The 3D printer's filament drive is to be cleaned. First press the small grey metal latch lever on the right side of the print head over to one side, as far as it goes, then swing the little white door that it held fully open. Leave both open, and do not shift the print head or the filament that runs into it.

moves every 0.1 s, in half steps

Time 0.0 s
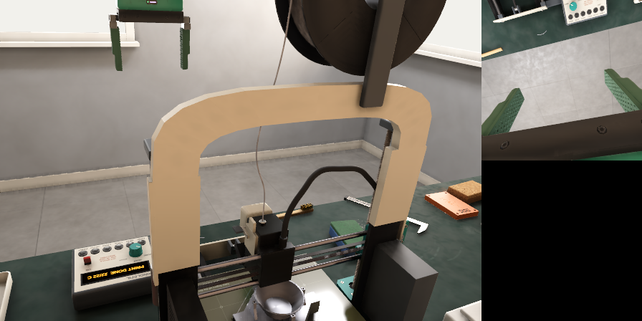C524 R460537429500600500407500463110e543489448

hold
R511510487494500497500
R529524467485498492500
R544536447478498486500
R553542436474498481500
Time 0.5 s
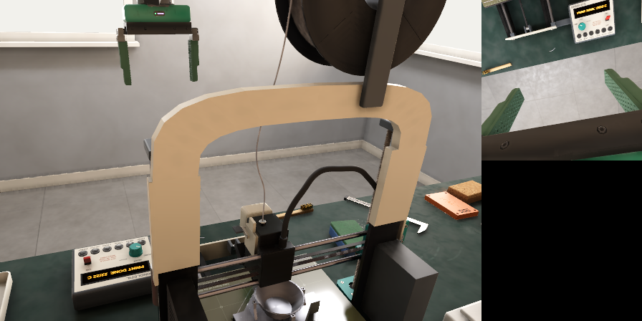C524 R467543421508599488408503462110e546490448

R557546431470496479500e516492500
R559546429468496481500e518490500
R560546427468496481500
R559546429468496479500
R559546429468496479500
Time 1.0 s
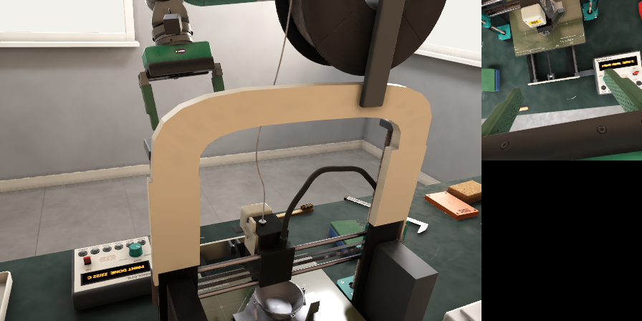C524 R481554404525590464410508457110e549490448

R557544429468498481500e504508502
R559542429468498481500e498508500
R559542431468496479500e490516501
R550538440472496483500e492518503
R537528454478498486500
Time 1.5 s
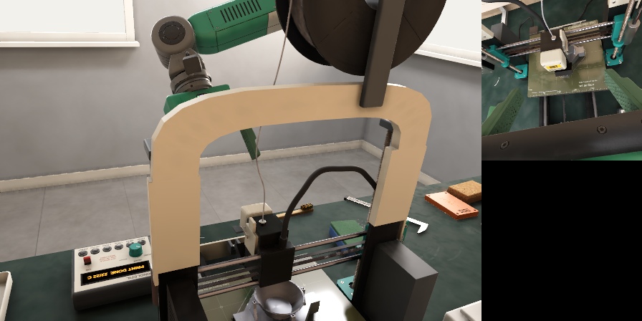C524 R497566384542570442413511452110e548493449

R523516471487500491500
R509508489494500497500
hold
hold
R502500498
R519504486
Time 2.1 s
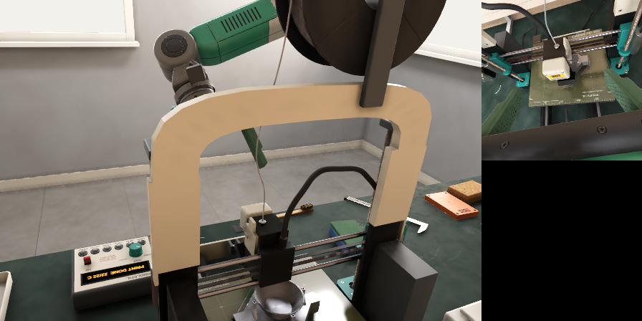C524 R500568382544566439414512451110e547495449

R539508474
R554514462e528500503
R557516453e522500502
R555518452
R548518459
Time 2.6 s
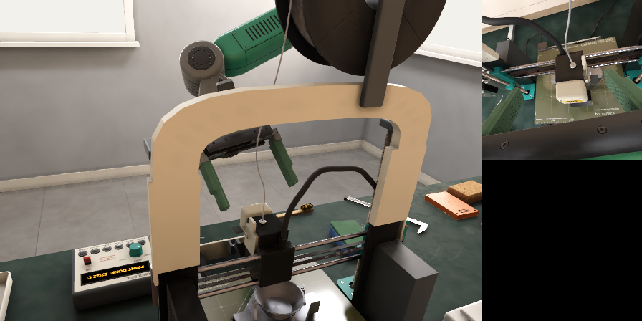C524 R511571373544566439414512451110e553496450

R535518468
R521516476
R515514486
R511510495
R506508499
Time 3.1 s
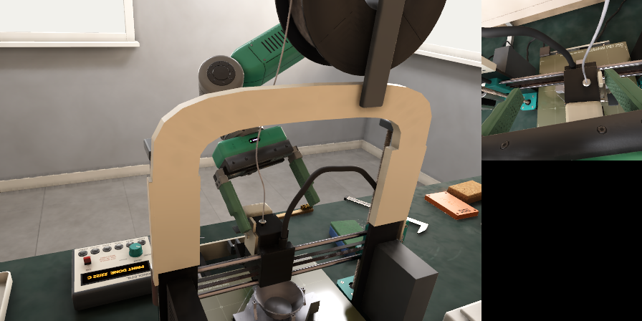C524 R519575366544566439414512451110e555499450

R502510502
R498514504
R497516508e496504500
R497524512e494506501
R496530515
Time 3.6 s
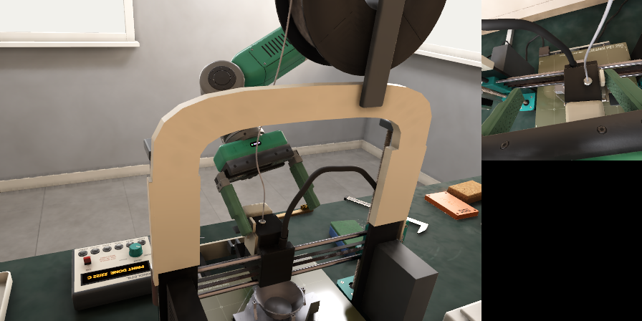C524 R519577366543565437414510451110e555500451

R496526515
hold
hold
R496496504
R494486505
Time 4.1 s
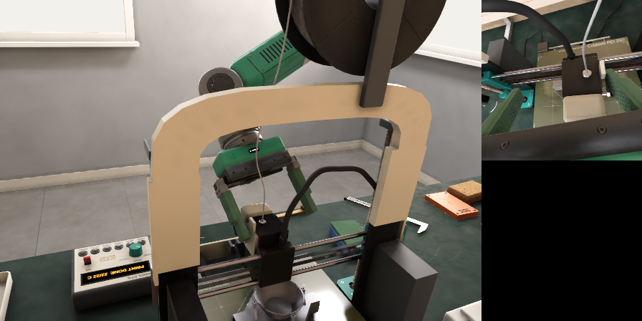C524 R519580368544566438414511450110e554501451

R488472517
R483468528
R483482530
R487500526e498494498
R490518523
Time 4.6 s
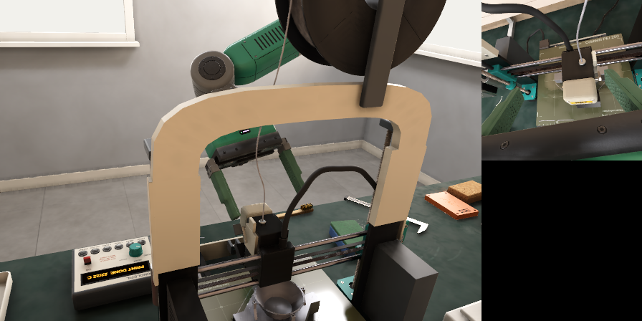C524 R515575374543566439413511451110e556498450

R492526519
R497526510
R502518498
R503508492
R503498492
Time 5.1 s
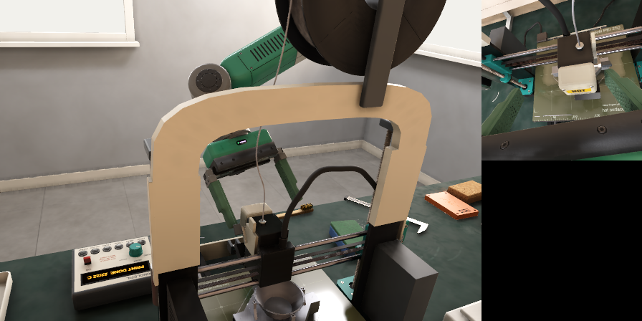C524 R514580375544566439414512451110e554501451

R503494490
R505494489
R508492485
R510492481
hold
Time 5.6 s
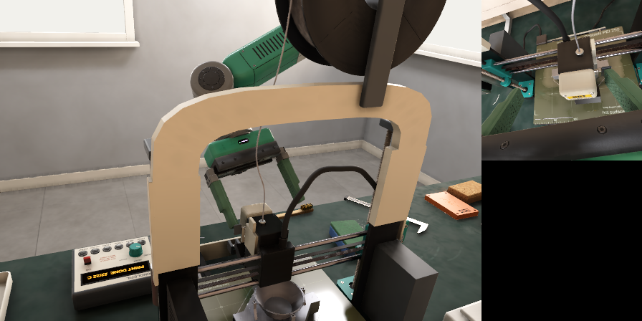C524 R515579374543566439413512452110e555500451

hold
R504490498
R500484504e498488496
R502476496
R506470485
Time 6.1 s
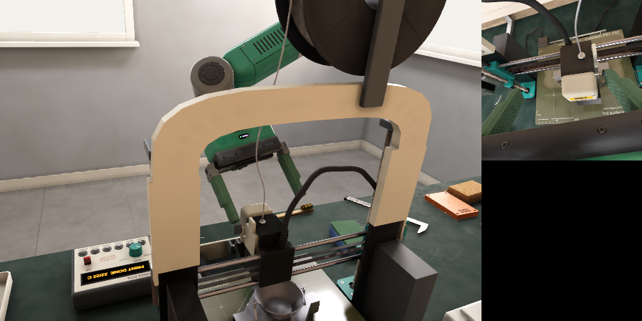C524 R515576374543566439413512452110e555498450

R516470480
R521474486
R526484495
R528494499
R522504498
